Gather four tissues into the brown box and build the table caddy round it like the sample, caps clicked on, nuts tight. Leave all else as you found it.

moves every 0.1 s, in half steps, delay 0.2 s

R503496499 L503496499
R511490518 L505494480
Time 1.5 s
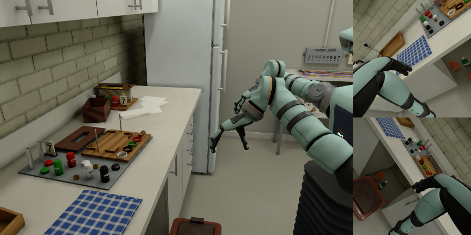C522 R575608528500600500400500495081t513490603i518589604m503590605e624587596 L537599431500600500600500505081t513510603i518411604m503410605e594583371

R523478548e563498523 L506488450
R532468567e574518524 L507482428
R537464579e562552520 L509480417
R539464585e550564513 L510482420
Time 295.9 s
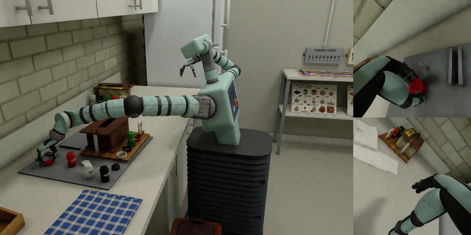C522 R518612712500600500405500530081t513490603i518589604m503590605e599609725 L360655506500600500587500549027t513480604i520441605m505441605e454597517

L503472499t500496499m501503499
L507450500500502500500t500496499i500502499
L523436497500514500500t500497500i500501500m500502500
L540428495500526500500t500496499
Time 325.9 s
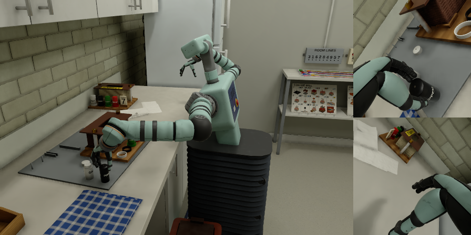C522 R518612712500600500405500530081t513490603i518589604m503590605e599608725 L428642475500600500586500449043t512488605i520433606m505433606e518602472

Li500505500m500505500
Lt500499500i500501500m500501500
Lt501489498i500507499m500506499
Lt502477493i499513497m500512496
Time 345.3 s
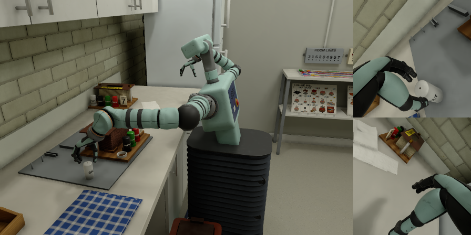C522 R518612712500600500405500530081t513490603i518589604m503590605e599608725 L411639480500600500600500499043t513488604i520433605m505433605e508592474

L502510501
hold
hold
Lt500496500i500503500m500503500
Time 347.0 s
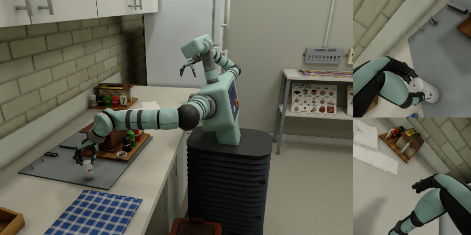C522 R518612712500600500405500530081t513490603i518589604m503590605e599608725 L411638480500600500600500499027t513479604i520439605m505440605e508593474

Lt500495499i500503499m500503499
Lt500496500i499502500m500502500
Lt500496499
L504494505t501492498i499504499m500503499
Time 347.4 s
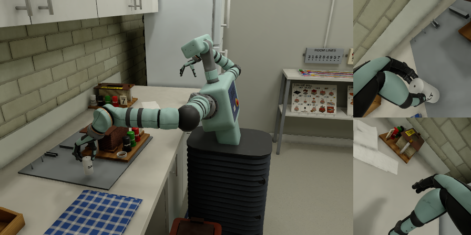C522 R518612712500600500405500530081t513490603i518589604m503590605e599608725 L411636480500600500600500499029t513481604i520439605m505440605e508593474

L516476521500490500500
L530460536502478501500t501493499
L544460556502472501500t501490498i499506499m500505499
L555468572502472501500t501484496i499509499m500508498
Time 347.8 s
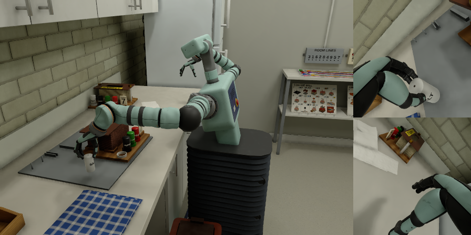C522 R518612712500600500405500530081t513490603i518589604m503590605e599608725 L414632484500600500600500508028t513481604i520439605m505440605e511593474

L560480579502474501500e523502497
L560494579502474501500t501485496m500507498e513502498
L560502576502474501500t501488498i499506499m500505499e504496500
L558510575503474499500t500492498i499504499m500503499e494488503
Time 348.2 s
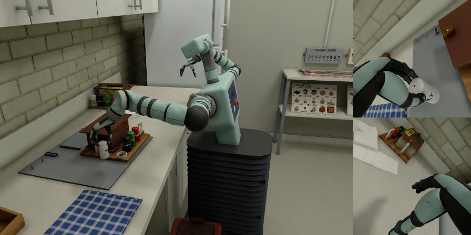C522 R518612712500600500405500530081t513490603i518589604m503590605e599608725 L426628501498600501596502528027t513480604i520440605m505441605e516593473

L549520563503474499500t500494499i500503499m500502499e485484505
L536524546503474499500t500496499i500502499m500501499e478488506
L521514524503484499500t500497500m500501500
L508504507t500495499i499504499m500503499
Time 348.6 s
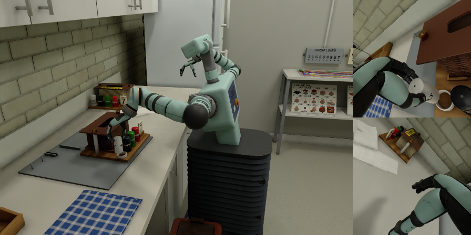C522 R518612712500600500405500530081t513490603i518589604m503590605e599608725 L437632515497600501588502547029t513481604i520439605m505440605e514591474

Lt501490498i499505499m500505499
Lt501488497i499506499
Lt501487497i499507499m500506499
Lt501488497
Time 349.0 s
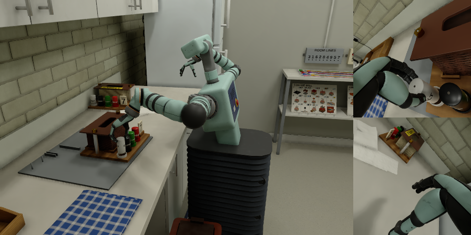C522 R518612712500600500405500530081t513490603i518589604m503590605e599608725 L437633516497600502587502549028t513480604i520440605m505440605e514591474

Lt501489498
Lt500491498i499505499m500504498
L501498498t500493499i499504499m500503499
L501500498t500495499i500503499m500502499
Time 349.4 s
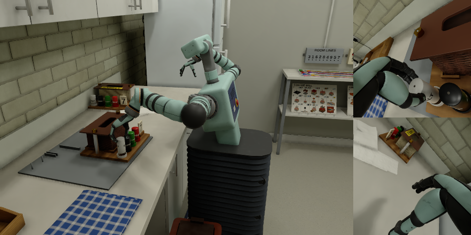C522 R518612712500600500405500530081t513490603i518589604m503590605e599608725 L437633516497600502587502549028t513481604i520440605m505440605e514591474

L502504501501500498500
L502508501t501493499
L503508499t501491498i499505499m500504499
L503506499t501489498m500505499
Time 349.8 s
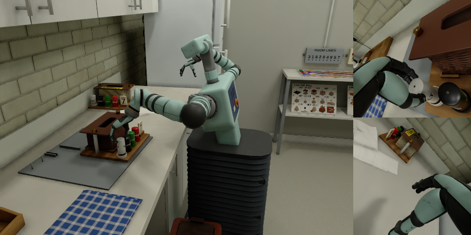C522 R518612712500600500405500530081t513490603i518589604m503590605e599608725 L437634516498600502587501549029t513481604i520440605m505440605e513590474

L503506499
L503506499i499506499
L501504498t501491498
Li499505500m500504499
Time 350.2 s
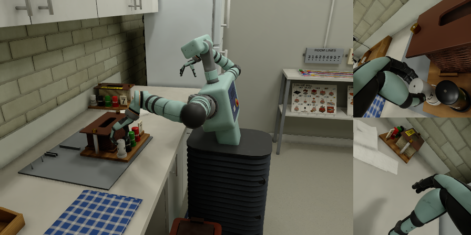C522 R518612712500600500405500530081t513490603i518589604m503590605e599608725 L437636516498600502587501549028t513480604i520440605m505440605e513590474

Lt500493499i499504500m500503499
L503496499t500494499
Lt500496499i499503499m500502499
L503500499502500501500t500497500i500502500m501501500
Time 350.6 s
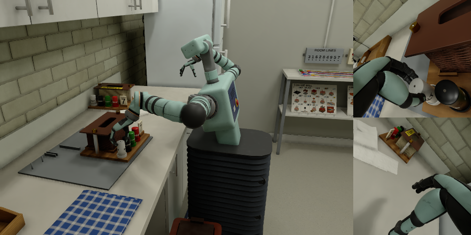C522 R518612712500600500405500530081t513490603i518589604m503590605e599608725 L437637516498600502587501549028t513481604i520440606m505440605e513590474

L503504499t500497500
L502504501t500495499
L502500501t500496499
Lt500497499
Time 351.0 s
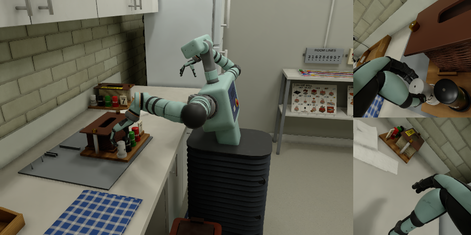C522 R518612712500600500405500530081t513490603i518589604m503590605e599608725 L437638516497600503587501549029t513482605i520440606m506440605e514590474

Lt500498500m500501500
Li499501500
Lt500499500
Lt500499500i500499500m500499500
Lt500501500
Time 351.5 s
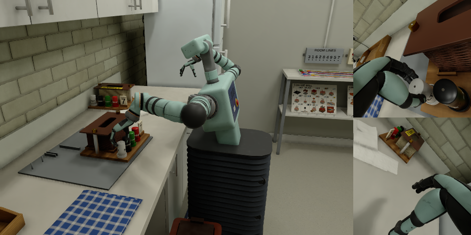C522 R518612712500600500405500530081t513490603i518589604m503590605e599608725 L437638516497600503587501549031t512482605i520439606m506439606e514590474

Lt500502500i501498500m500498500
Lt500503500i500497500m500497500
Lt500504500i500496500m500496500
Lt500504500i500495500m500495500
Lm500497500
Li500498500
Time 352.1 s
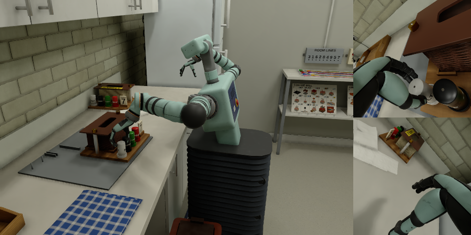C522 R518612712500600500405500530081t513490603i518589604m503590605e599608725 L437638516498600503587501549038t512486605i520435606m506436606e514590474

hold
L503476499
L503450499i500501500
L503454499
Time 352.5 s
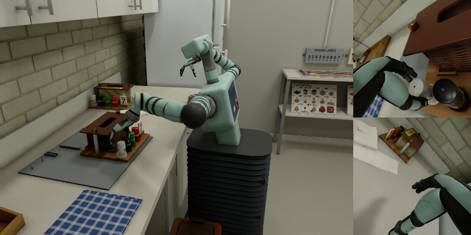C522 R518612712500600500405500530081t513490603i518589604m503590605e599608725 L437636516497600503587501549042t512488605i520433606m506433606e514590474

L501478498
hold
hold
hold
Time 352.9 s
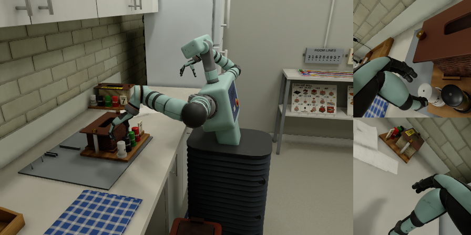C522 R518612712500600500405500530081t513490603i518589604m503590605e599608725 L437630516497600503587501549042t512488605i520434606m506433606e514590474

hold
L505470491499516502500
L506442482499530502500e527520493
L509426477500534500500e523522492
L509416473498536499500e514514496
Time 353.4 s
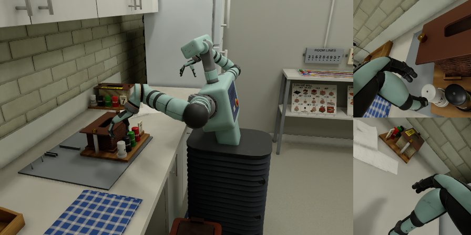C522 R518612712500600500405500530081t513490603i518589604m503590605e599608725 L438624514497600503592502539042t512488605i520434606m506433606e517592473

L510414467497536501500e513508498
L511420460498534499500e505510499
L515430446498534499500e506516497
L519444432497536501500e511516497
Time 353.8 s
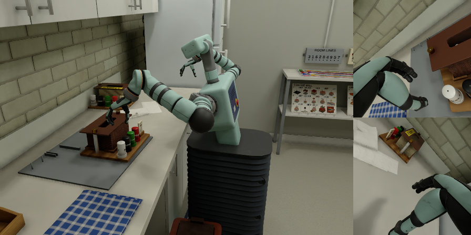C522 R518612712500600500405500530081t513490603i518589604m503590605e599608725 L440606507499600502599501513042t512488605i520434606m506433606e520595472

L520464422497536501500e514520496
L522480418498534499500e511520497
L519490428498534499500e505516499
L514496448497532501500e498512499
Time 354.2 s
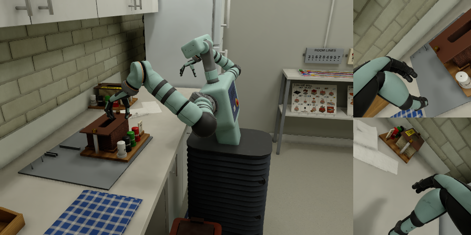C522 R518612712500600500405500530081t513490603i518589604m503590605e599608725 L444598490499600502599501485042t512488605i520434606m506433606e523599472

L509498473496520500500
hold
hold
L502496501
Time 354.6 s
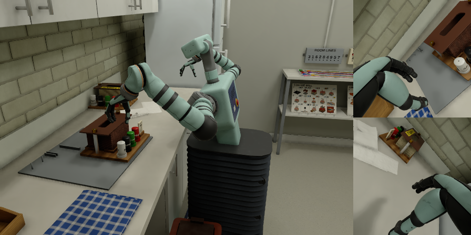C522 R518612712500600500405500530081t513490603i518589604m503590605e599608725 L446598483499600500595501470042t512488605i520434606m506433606e523601471

hold
hold
hold
hold
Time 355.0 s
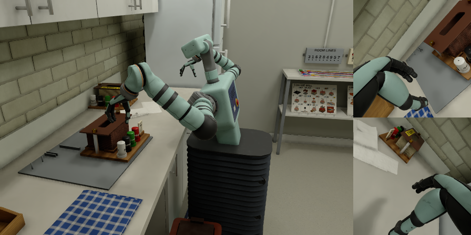C522 R518612712500600500405500530081t513490603i518589604m503590605e599608725 L446598483500600500595500470042t512488605i520434606m506433606e523601471

hold
hold
hold
hold
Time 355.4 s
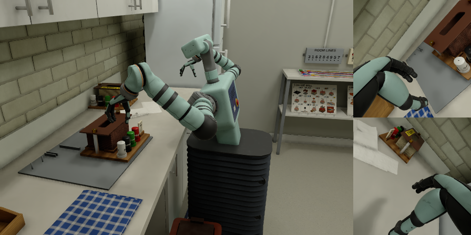C522 R518612712500600500405500530081t513490603i518589604m503590605e599608725 L446598483500600500595500470042t512488605i520434606m506433606e523601471

hold
hold
hold
hold
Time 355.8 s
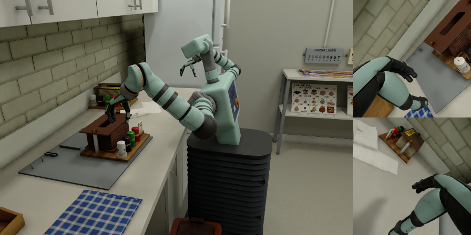C522 R518612712500600500405500530081t513490603i518589604m503590605e599608725 L446598483500600500595500470042t512488605i520434606m506433606e523601471

done
